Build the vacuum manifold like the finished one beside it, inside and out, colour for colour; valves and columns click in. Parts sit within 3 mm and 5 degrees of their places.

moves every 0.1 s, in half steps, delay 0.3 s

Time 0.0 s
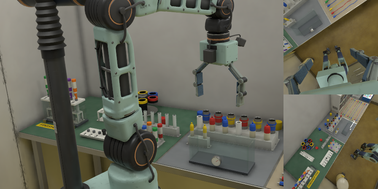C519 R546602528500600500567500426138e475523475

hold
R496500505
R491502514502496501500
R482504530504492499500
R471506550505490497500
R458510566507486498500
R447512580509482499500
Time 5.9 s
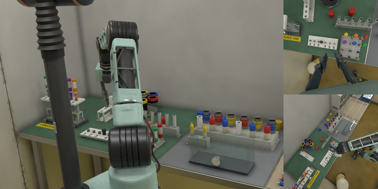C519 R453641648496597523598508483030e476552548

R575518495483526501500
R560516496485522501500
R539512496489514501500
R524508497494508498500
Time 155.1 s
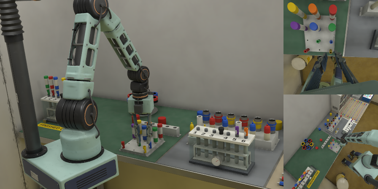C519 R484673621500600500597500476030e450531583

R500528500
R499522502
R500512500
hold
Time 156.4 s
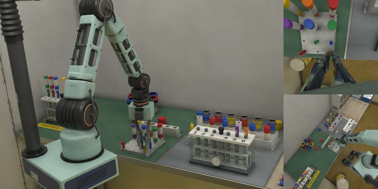C519 R484680621500600500597500476012e454534588

R500490500
R500478500
R500456500
R503436499
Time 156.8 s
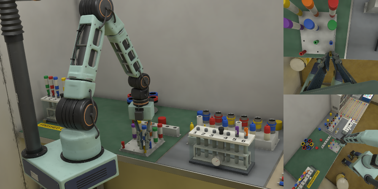C519 R484680621500600500597500476011e454534588

R508416496
R517404493
R532402487
R549408480
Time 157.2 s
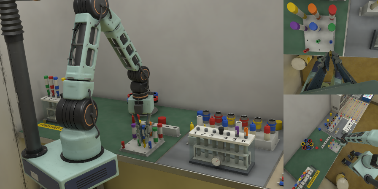C519 R484671621500600500597500476011e449530581

R565422475
R578436468
R588452463500498500500
R595466461
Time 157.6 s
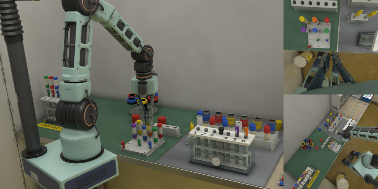C519 R491650618500600501597500476011e444525567

R596476462
R596482462498500499500
R601482459
R601482459
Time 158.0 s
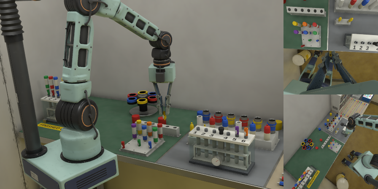C519 R510638611500600501597500477011e447525565

R600482459501498498500
R597484460
R597484460
R596486462e563534520
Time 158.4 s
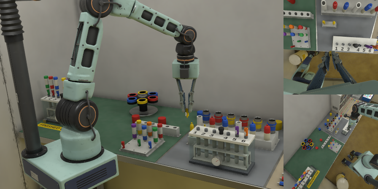C519 R532634602499600500597501477011e458529571

R584498466
R569514474
R549534480
R532550485
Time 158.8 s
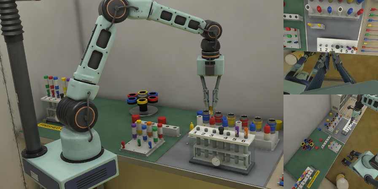C519 R553630593499600500598501478011e471535575

R517550493
R504540499
R499522502
R500508500
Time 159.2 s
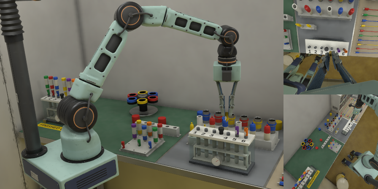C519 R565636589499600500598501478011e482542577

R500502500
hold
hold
R499504497500498500500
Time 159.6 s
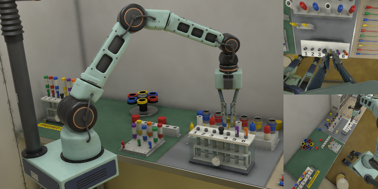C519 R566643589500600500598500478011e483543577

R499510497
R501516498
R501520498
R498520499
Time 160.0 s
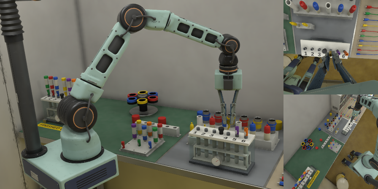C519 R566644588500600500598500479011e483544577

R500518500
R500520500
R500524500
R500534500498500499500
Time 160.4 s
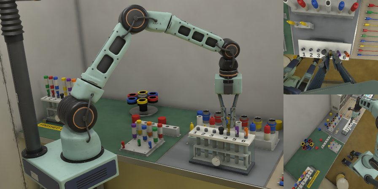C519 R566648588500600500598500479011e484544578

R500544500
R500546500
R500550500
R500550500499500504500
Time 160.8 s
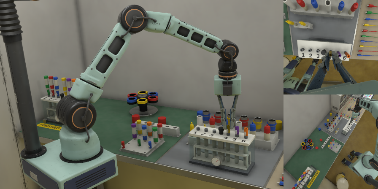C519 R566648588502600500598498479011e485545578

hold
R500550500
hold
hold
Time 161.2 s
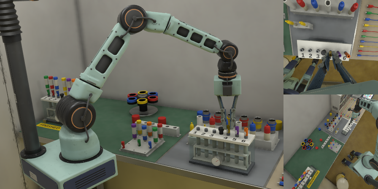C519 R566649588502600501598498479011e485545578

R500530500
R500512500
R500502500
R501494498
R501492498
hold
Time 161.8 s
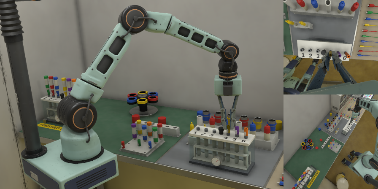C519 R566649588501600500598499479011e485545577

hold
R499498502
hold
hold
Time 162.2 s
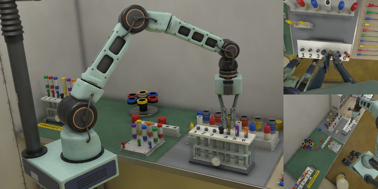C519 R566648588501600500598499479011e484544577

hold
R500502500
R500506500500500500510
R498506499500500500508
hold
R500500500
hold
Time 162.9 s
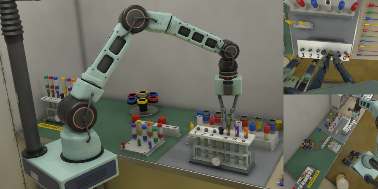C519 R566648588501600500598499479015e485544578

hold
hold
hold
hold
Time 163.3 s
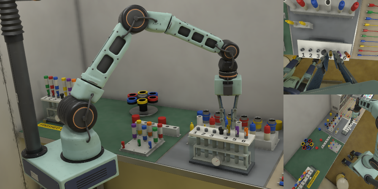C519 R566648588501600500598499479020e485544578

R500490500
R500478500
R497462501
R492454504500500500510
R480458510
R467470519
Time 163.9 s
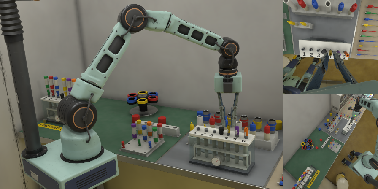C519 R566645588501600500598499479020e484544577

R448486531
R430498540
R418504547499502502500e443472507
R413506549e442474504
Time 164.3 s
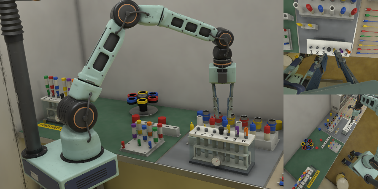C519 R560637591501600500598499479030e478540576

R411508553
R410508551
R413506549
R412506551
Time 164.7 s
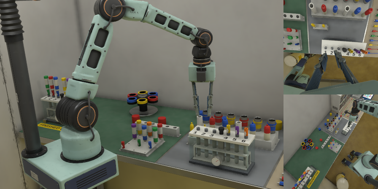C519 R542638602501600500598499478030e466533576

R412506551499502502500
R410508551
R414516550
R417524549
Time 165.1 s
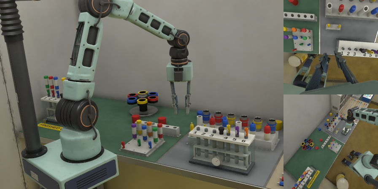C519 R522639613501600500598499478030e455529574

R422540546502502501500
R430556540
R443574532
R458586524
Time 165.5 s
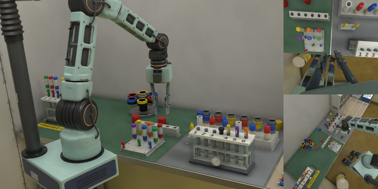C519 R505643622501600499597499477030e448527573

R476586515
R487578508
R495558503e514522540
R498540499
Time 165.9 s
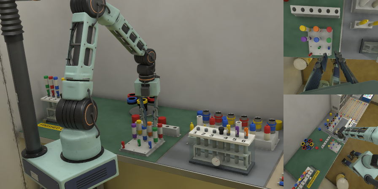C519 R491661630500600500597499476030e448529580

R500520500
R502506501
hold
hold
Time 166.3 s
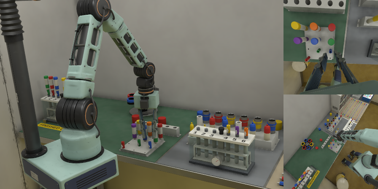C519 R490673631500600500597500477030e452534589

R500506500
R500512500
R500520500
R500528500
R498528499
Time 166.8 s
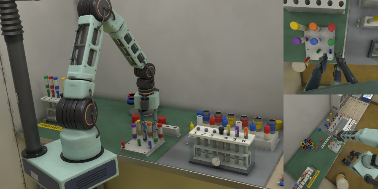C519 R490673631500600500597500476030e452535590

R498522499500498500500
R500512500
hold
hold
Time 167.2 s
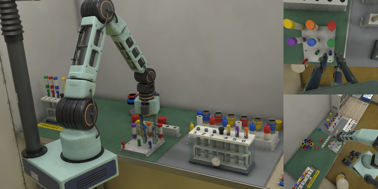C519 R490679631500600500597500476030e454537593

R500500500500500500470
hold
hold
hold
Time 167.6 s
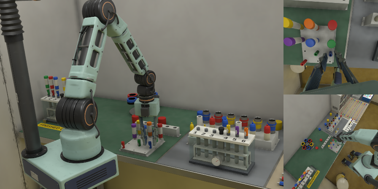C519 R490680631500600500597500477030e455538594

hold
hold
hold
hold
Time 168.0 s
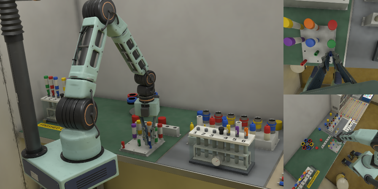C519 R490680630500600500597500477012e455538594

hold
hold
R500490500
R500478500
R501458498
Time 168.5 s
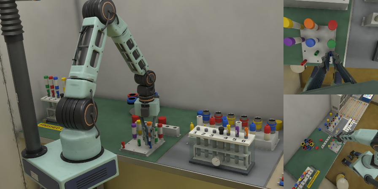C519 R490680630500600500597500477011e455538594

R501438498
R506418496
R515404492
R528402486
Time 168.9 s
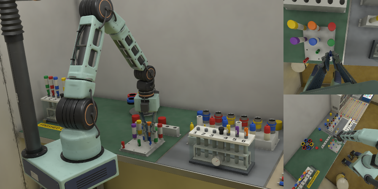C519 R490673630500600500597500477011e453535591

R541408478
R557420468
R569432461
R579448456
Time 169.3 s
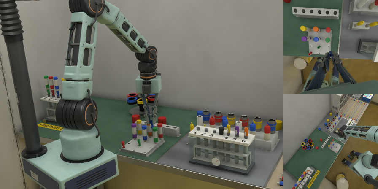C519 R494653628500600501597500477011e448529578

R584460454
R587472451
R590478449500498500500
R592480450
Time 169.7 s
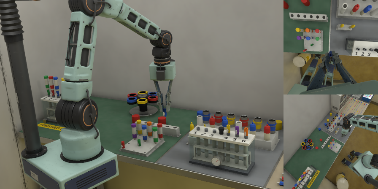C519 R510639619500600500597500477011e449527571

R592478450
R590478449e543518518
R587484452e545522517
R576498460
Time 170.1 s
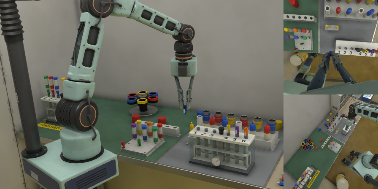C519 R530633608499600500598501478011e456529573

R562514465
R543532476
R528548484
R515548492
